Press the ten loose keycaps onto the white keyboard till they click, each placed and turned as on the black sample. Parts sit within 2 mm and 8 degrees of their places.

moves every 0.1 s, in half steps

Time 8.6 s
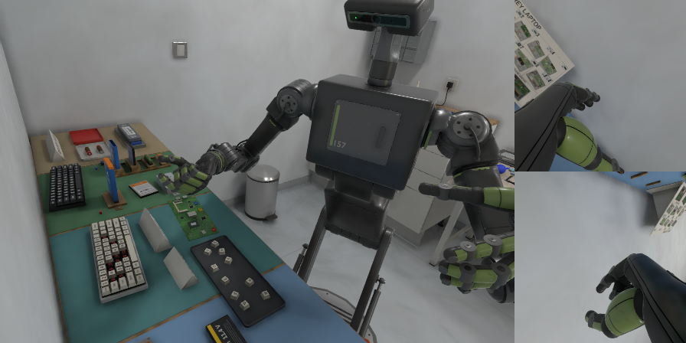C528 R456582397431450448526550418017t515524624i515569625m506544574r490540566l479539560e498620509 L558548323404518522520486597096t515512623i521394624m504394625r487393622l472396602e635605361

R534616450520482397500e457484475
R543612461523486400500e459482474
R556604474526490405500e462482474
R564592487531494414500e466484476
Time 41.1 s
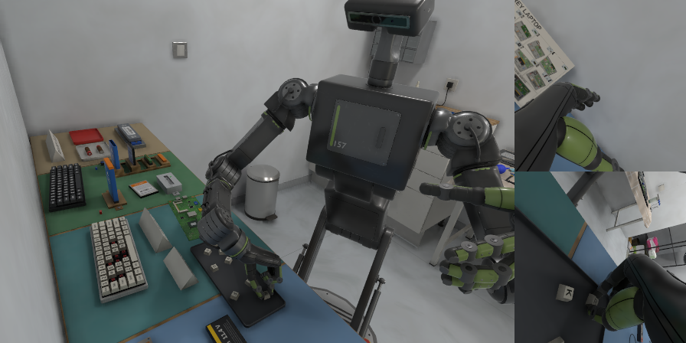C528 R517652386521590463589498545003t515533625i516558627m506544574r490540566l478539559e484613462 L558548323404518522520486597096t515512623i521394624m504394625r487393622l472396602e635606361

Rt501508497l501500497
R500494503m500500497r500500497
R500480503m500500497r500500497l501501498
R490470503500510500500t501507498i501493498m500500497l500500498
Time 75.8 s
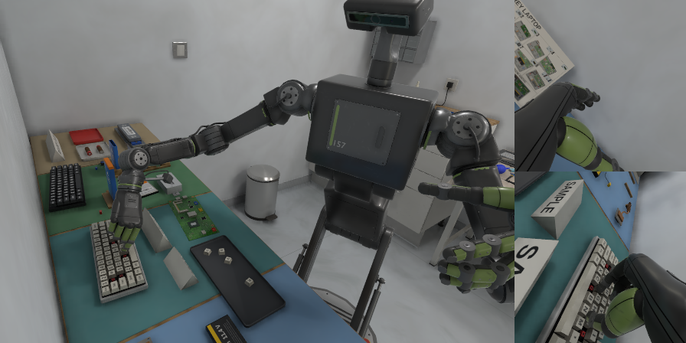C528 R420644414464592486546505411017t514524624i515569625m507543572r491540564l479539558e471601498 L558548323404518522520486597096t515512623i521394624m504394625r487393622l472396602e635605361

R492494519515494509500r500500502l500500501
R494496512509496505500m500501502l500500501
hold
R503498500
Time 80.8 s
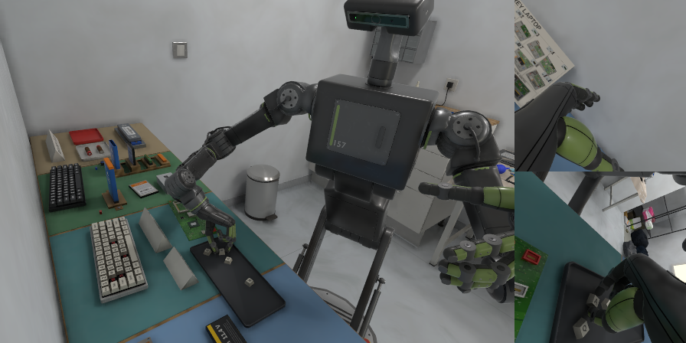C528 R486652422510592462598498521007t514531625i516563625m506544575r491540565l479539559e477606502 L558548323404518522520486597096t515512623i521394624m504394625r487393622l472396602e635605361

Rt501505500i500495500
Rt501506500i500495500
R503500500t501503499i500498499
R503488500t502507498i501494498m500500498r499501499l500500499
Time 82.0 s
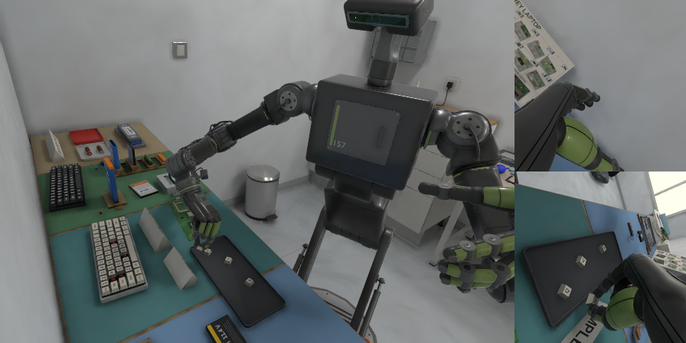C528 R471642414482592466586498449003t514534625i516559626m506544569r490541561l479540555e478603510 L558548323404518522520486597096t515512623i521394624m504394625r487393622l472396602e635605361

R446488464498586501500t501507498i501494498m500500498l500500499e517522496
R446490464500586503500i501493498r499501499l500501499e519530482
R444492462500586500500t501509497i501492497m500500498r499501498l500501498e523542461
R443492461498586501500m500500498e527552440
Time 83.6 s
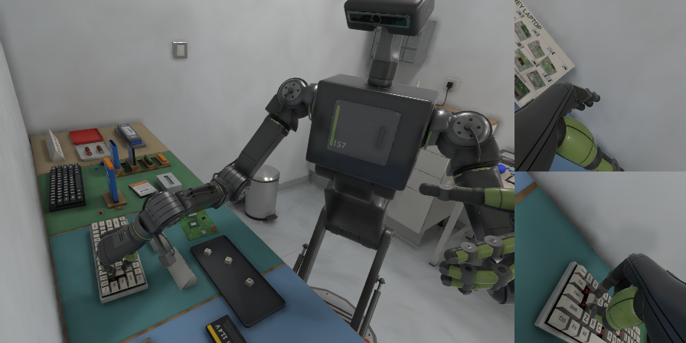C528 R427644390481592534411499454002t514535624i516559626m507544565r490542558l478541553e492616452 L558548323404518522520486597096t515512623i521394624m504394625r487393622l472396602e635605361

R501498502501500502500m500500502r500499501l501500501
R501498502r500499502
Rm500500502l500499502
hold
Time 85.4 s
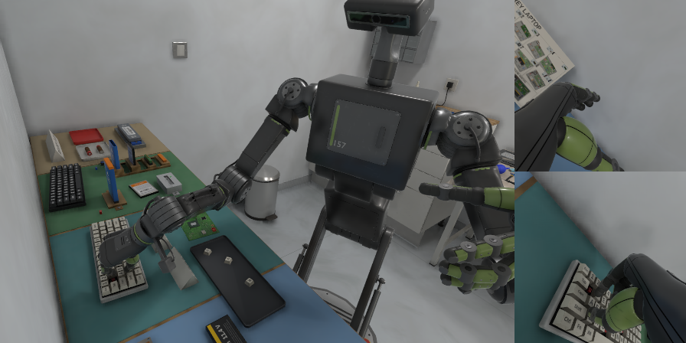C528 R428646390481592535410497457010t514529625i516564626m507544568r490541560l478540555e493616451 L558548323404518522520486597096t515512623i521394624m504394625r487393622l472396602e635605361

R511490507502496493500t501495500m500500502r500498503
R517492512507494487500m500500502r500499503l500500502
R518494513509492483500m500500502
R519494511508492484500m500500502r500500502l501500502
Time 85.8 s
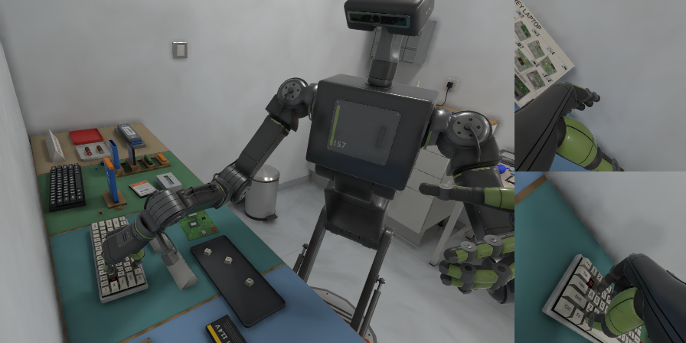C528 R431644392487592538412507454018t514524625i515570626m507544571r490540564l478540557e492616451 L558548323404518522520486597096t515512623i521394624m504394625r487393622l472396602e635605361

R512496508504494489500m500500502r500500502
R504496505502498496500
Rm499500502l500499501
R501498502
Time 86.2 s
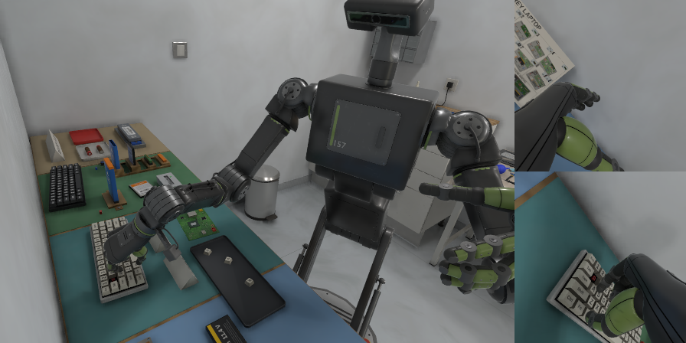C528 R432644393491591540413512452018t514524625i515570626m506544573r490540566l479539559e492615451 L558548323404518522520486597096t515512623i521394624m504394625r487393622l472396602e635605361

hold
Rm500500501
R501502502
R501510502
R500516503
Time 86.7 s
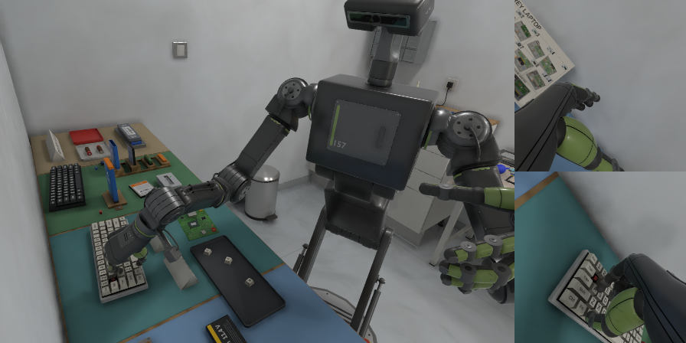C528 R433645393491591540413512452018t514524625i515570626m506544574r490540566l478539559e492616452 L558548323404518522520486597096t515512623i521394624m504394625r487393622l472396602e635605361

R498518504
R499524506
R501534507
R502538509
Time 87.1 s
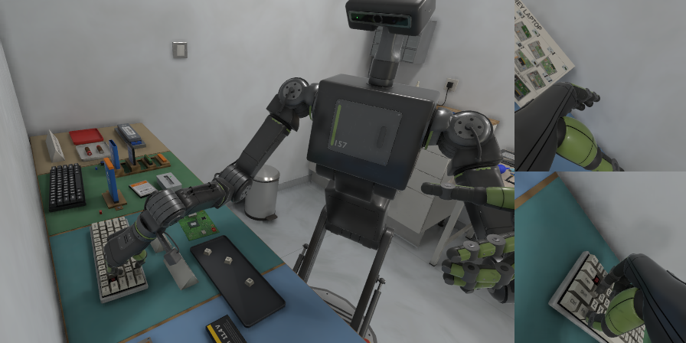C528 R432646393488591539413509452016t514524625i515566624m506544574r490540566l478539559e492616452 L559548323404517522520486597096t515512623i521394624m504394625r487393622l472396602e635605361

Ri500504501
Ri500506502
hold
Ri500507503
R506518511i500508503
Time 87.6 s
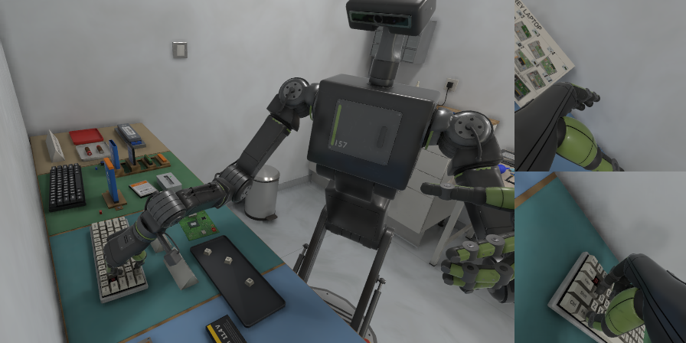C528 R431646392487592538413508452015t514524625i515565624m506544574r490540566l478539559e492616452 L559548323404517522520486597096t515512623i521394624m504394625r487393622l472396602e635605361

R509490508i500509503
R518474506503492495500i501508502
R537468504500476497500i500503500
R565474507497458500500i500497499
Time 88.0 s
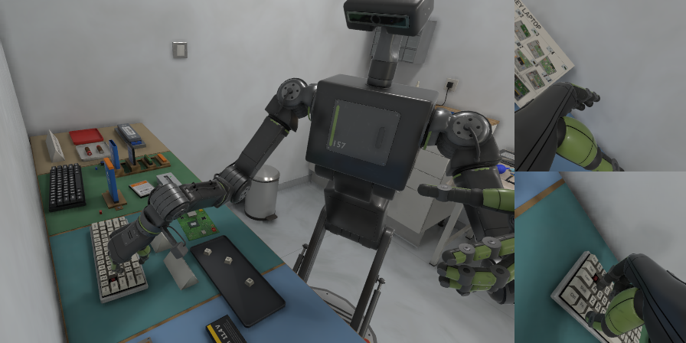C528 R436642393487591539418511445020t514524625i516574627m506544574r490540566l478539559e493617454 L557548322404518522520486597096t515512623i521394624m504394625r487393622l472396602e635605361

R586478508496442501500i499496499
R597486510497434502500
R600494510496430501500i500498499e510522577
R603500507494426499500e504516579
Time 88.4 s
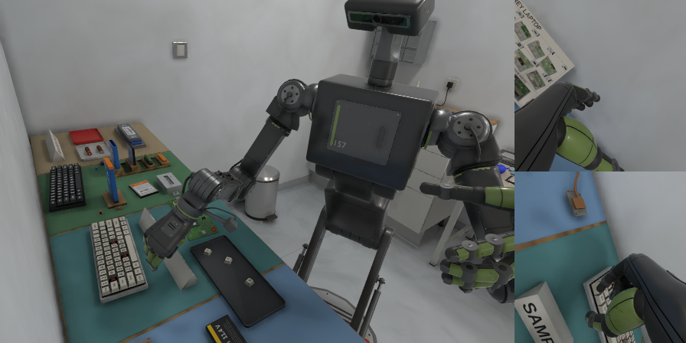C528 R455639394469592525453508412018t514524625i515570626m506544574r490540566l478539559e496624470 L558548323404517522520486597096t515512623i521394624m504394625r487393622l472396602e635605361

R601504509494424499500e503510574
R603506510494424499500
R601506509495424497500
R601508509495426497500
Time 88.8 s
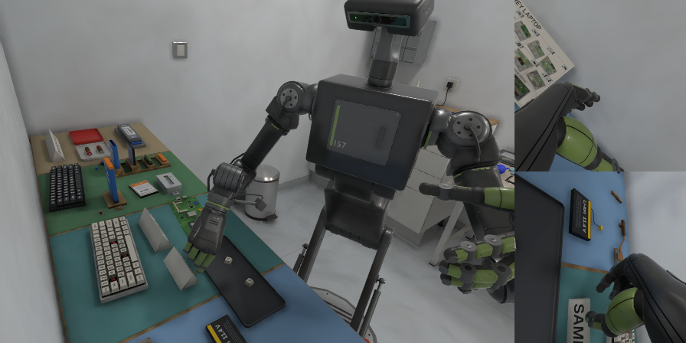C528 R477641394462592501508504400018t514524625i515569625m506544574r490540566l478539559e496625485 L558548323404518522520486597096t515512623i521394624m504394625r487393622l472396602e635605361

R599512508495426497500
R593518508496428495500
R585522507496434495500
R575524507496442495500e492492512
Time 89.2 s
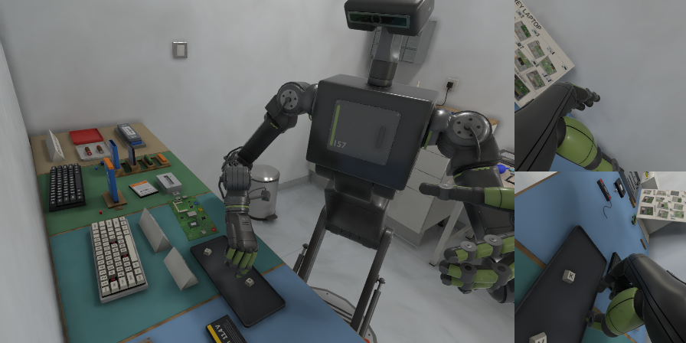C528 R498644395469593479558501419018t514524625i515569625m506544574r490540566l478539559e492622493 L558548323404518522520486597096t515512623i521394624m504394625r487393622l472396602e635605361

R558524505498454494500
R538518503499470496500
R516508500
hold
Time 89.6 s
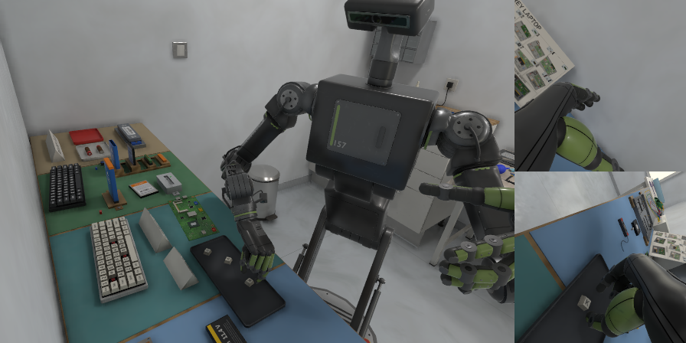C528 R507648395477593472576499435018t514524625i515569625m506544574r490540566l478539559e492621494 L558548323404518522520486597096t515512623i521394624m504394625r487393622l472396602e635605361

hold
hold
R498512501t501507499i500496500
R498522501500502500500
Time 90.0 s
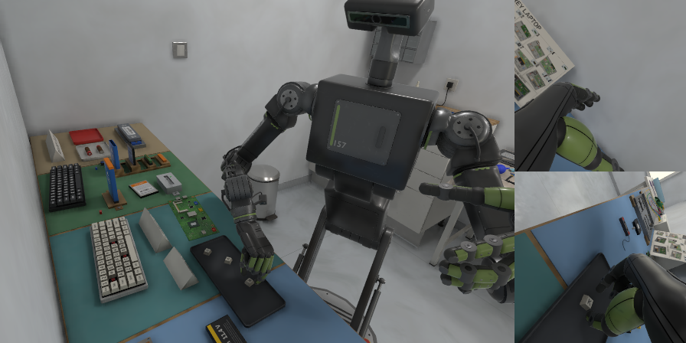C528 R507650395478593472575499434014t515527625i516568625m506544574r490540566l478539559e492621494 L558548323404518522520486597096t515512623i521394624m504394625r487393622l472396602e635605361

R500520503
R501514502500502500500t500504500i500496500
Ri500496500
R501502502t500503500i500496500
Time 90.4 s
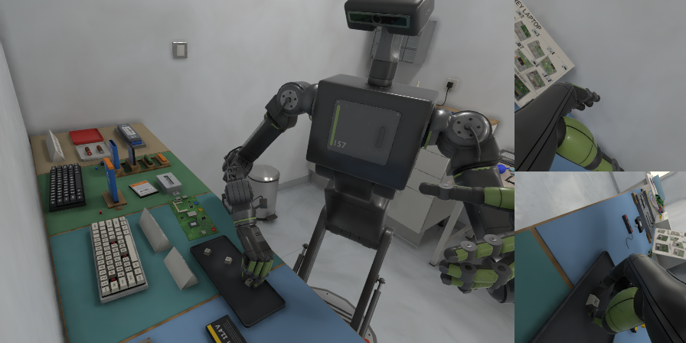C528 R507653395477593472575499434007t514531624i516563625m506544574r490540566l478539559e493622495 L558548323404518522520486597096t515512623i521394624m504394625r487393622l472396602e635605361

Rt501504500i500496500
Rt501505500i500496500
Ri500496500
R498500501t501501500i500498500
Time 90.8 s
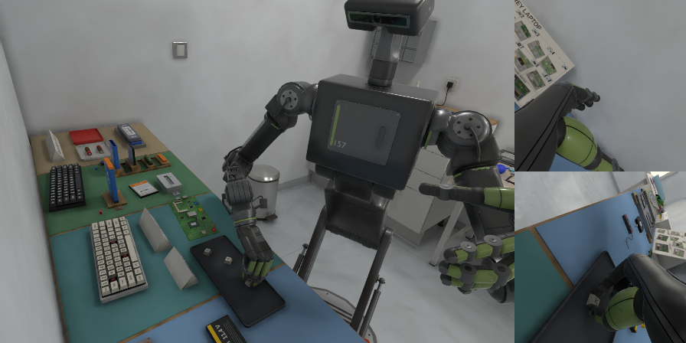C528 R507653395477593472575499434004t514533625i516560626m506544574r490540566l478539559e493622495 L558548323404518522520486597096t515512623i521394624m504394625r487393622l472396602e635605361

R498488501t502505498i501496498m500500499r500501499
R497474502500502500500t502508497i501493497m500500497r500500497l501500497
R482460507500510500500t501507498i501495498
R463454511500522500500t500504499i500496499m500500497r500500497
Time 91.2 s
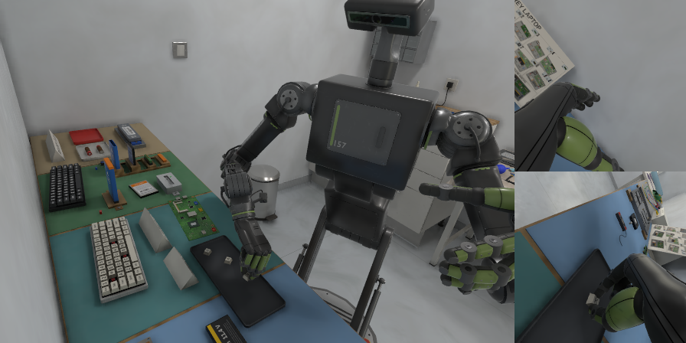C528 R504647396476593474571499430002t515534624i516559625m506544572r490540563l479539557e492621494 L558548323404517522520486597096t515512623i521394624m504394625r487393622l472396602e635605361

R444450516500534500500m500500497r500501497l500501498
R427448520500544500500m500500497e496494514
R413456523500552500500
R403466523500558500500
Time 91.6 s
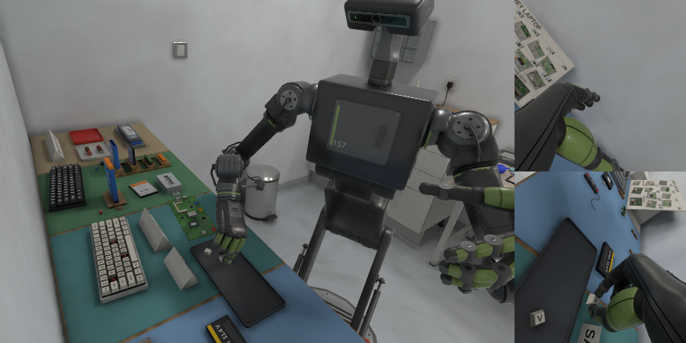C528 R487637400468593484542498409003t515534624i516559625m506544569r490541561l479540555e490619498 L558548323404518522520486597096t515512623i521394624m504394625r487393622l472396602e635605361

R399476524500560500500
R399484524500560500500t500505499i501495499m500500499
R399488524501560502500t500506499i501494499r500501499l500501499e507508489
R398490523501560502500t500507498i501494498m500500498r500501498
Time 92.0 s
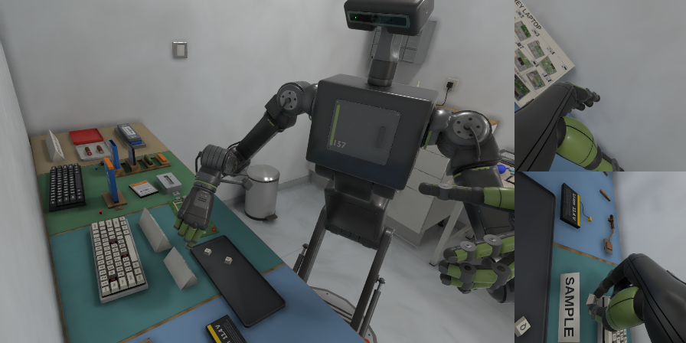C528 R464633406465594499497498400003t514534624i516559626m506544568r490541560l478540555e491620498 L558548323404518522520486597096t515512623i521394624m504394625r487393622l472396602e635605361

R396492524501562502500t501508498i501493498m500500498l500501498
R396494524501562502500m500500497r500501498
R396496524501560502500i501493498
R396500524501560502500l500500499
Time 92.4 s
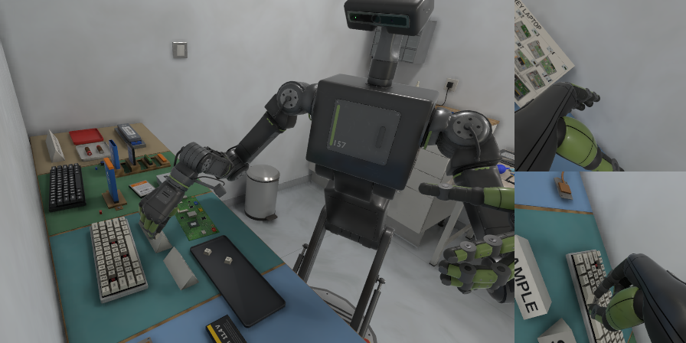C528 R441633412469594516452499412002t514535624i516559625m506544565r490542558l478541553e489620491 L558548323404518522520486597096t515512623i521394624m504394625r487393622l472396602e635605361

R396508524500560503500
R398516523500560503500
R405528519500554500500
R415538519501548502500
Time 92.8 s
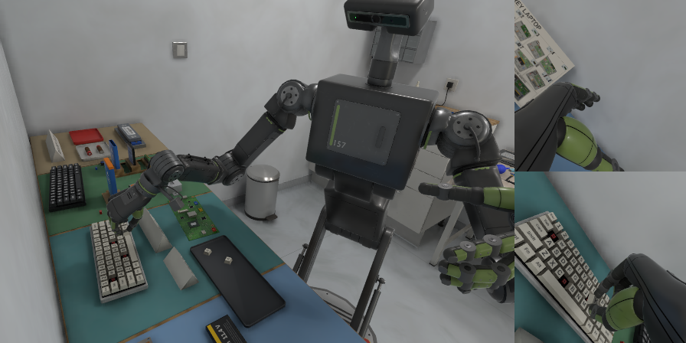C528 R419638418479594527419499441002t514535624i516559625m506544565r490542558l478541552e487619481 L558548323404518522520486597096t515512623i521394624m504394625r487393622l472396602e635605361

R437540514501536502500
R456536509501526502500
R478520505500514503500
R496506501
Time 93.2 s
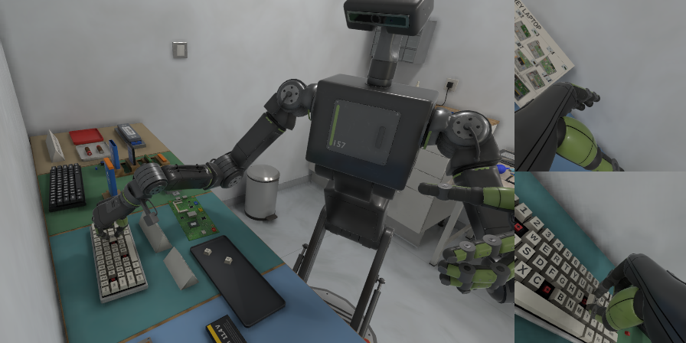C528 R411644420483594531411498455002t514535624i516559625m506544565r490542558l478541552e486618475 L558548323404518522520486597096t515512623i521394624m504394625r487393622l472396602e635605361

Rt501506498
Rt501504499i501495499m500500501l501500501
Rm500500502r500499501
Rl501499502
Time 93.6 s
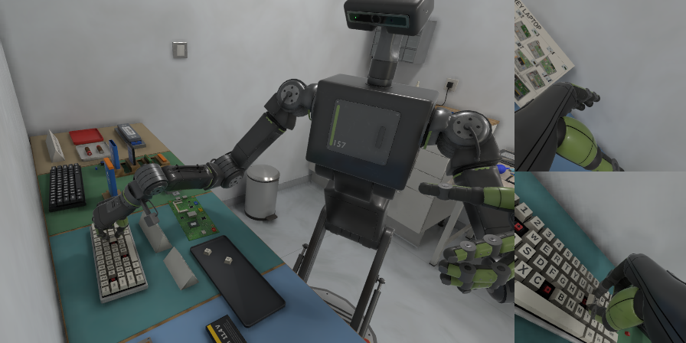C528 R411644420482593531411498455003t514534624i516559626m506544566r490542559l479541553e486618475 L558548323404518522520486597096t515512623i521394624m504394625r487393622l472396602e635605361

Rt500505499m500500502r500499502
R503502500498502501500
R503504500498502504500
R501504502
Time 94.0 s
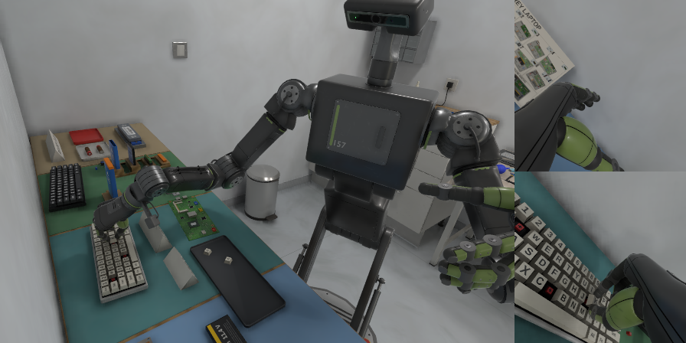C528 R411645420481593530410496456003t514534625i516559626m506544568r490541560l479540555e487618475 L558548323404518522520486597096t515512623i521394624m504394625r487393622l472396602e635605361

R501502502
hold
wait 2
Rt501503499i500498499
R501498502t500499500i500499500
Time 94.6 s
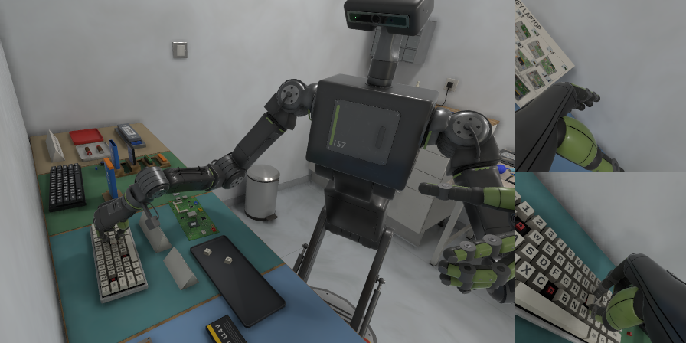C528 R411646420481593531410496456003t514534625i516559626m506544568r490541560l479540555e487619475 L558548323404518522520486597096t515512623i521394624m504394625r487393622l472396602e635605361

Rt500498500i500502500
R501496502t500496500i500504500
R501492502t500490500i499511500m500500502r500500501l500500501
R502490503500500497500t501492500i499509500r500499503l500499502
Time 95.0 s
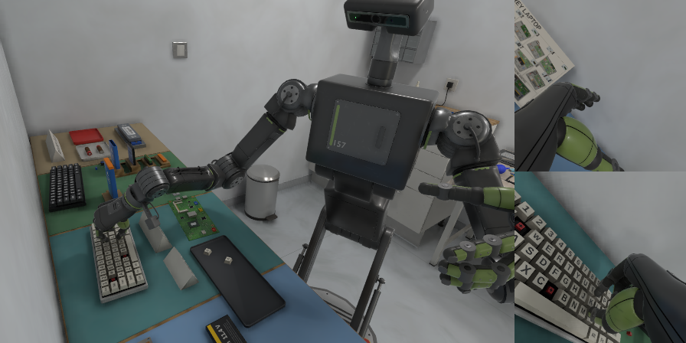C528 R411645420481593531410496456010t514529625i516564626m506544568r490541560l479540555e487619475 L558548323404518522520486597096t515512623i521394624m504394625r487393622l472396602e635605361

R509490505504498492500m500500502r500498503l500499504
R517492509507496487500m500500502r500499503
R520492512509494483500m500500502
R520494512509494483500m500500502r500500502l500500501
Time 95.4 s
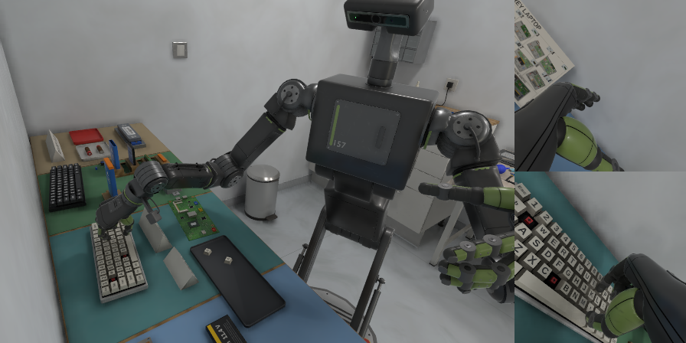C528 R414644422489593534412507453018t515524625i515570626m506544571r491540564l479539559e485617475 L558548323404518522520486597096t515512623i521394624m504394625r487393622l472396602e635605361

R513496507507496489500m500500502
Rm500500502r499501501l500500501
hold
Rm500500502
Rr500500501
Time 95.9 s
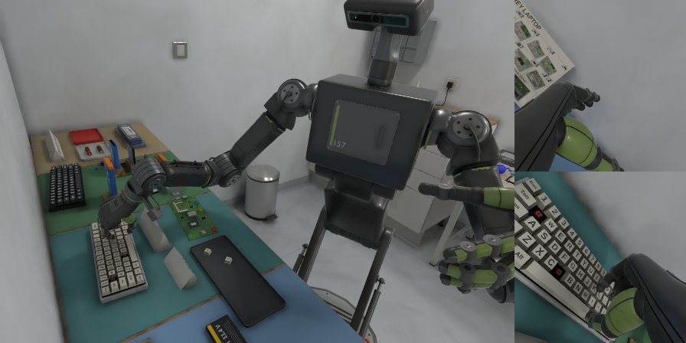C528 R416644422493593537413513452018t515524625i515570626m507544574r490540566l478539560e485617474 L558548323404518522520486597096t515512623i521394624m504394625r487393622l472396602e635605361

R501506502
R500514500
R501518502
R502520503
